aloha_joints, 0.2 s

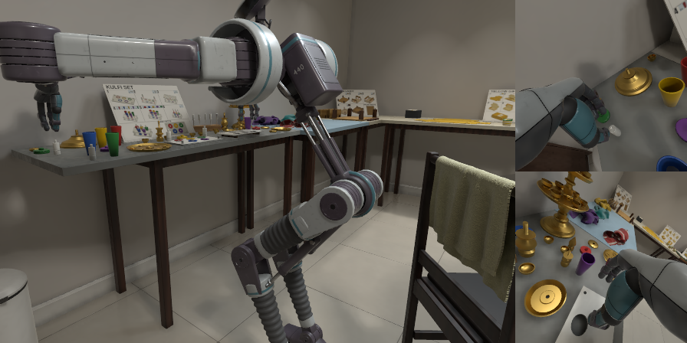R joints 142 71 -111 117 66 -111 131, 632 -494 913, 0 -2 -100, -1 -100 2, 82, tips 21 7 153, 34 108 155, 9 110 155. L joints 121 75 -84 104 71 -61 33, 768 462 927, 0 0 -100, -100 0 0, 31, tips 22 -33 153, 34 -84 154, 9 -84 154. Torso joints 325. Base. Camera -550 932 1047, 60 -77 -24, -79 -61 0
[2.106, 1.308, -1.460, 1.814, 1.231, -1.071, 0.579, 0.26, 0.022, -0.033, 0.153, 0.034, -0.084, 0.154, 0.009, -0.084, 0.154, 2.478, 1.244, -1.931, 2.033, 1.147, -1.934, 2.287, 0.69, 0.021, 0.007, 0.153, 0.034, 0.108, 0.155, 0.009, 0.110, 0.155, 0.325, 0.000, 0.000, 0.000]

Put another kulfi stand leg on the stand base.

[2.098, 1.309, -1.463, 1.818, 1.222, -1.063, 0.587, 0.26, 0.021, -0.033, 0.153, 0.034, -0.084, 0.154, 0.009, -0.084, 0.154, 2.478, 1.243, -1.931, 2.033, 1.147, -1.934, 2.287, 0.69, 0.021, 0.007, 0.153, 0.034, 0.109, 0.155, 0.009, 0.110, 0.154, 0.325, 0.000, 0.000, 0.000]
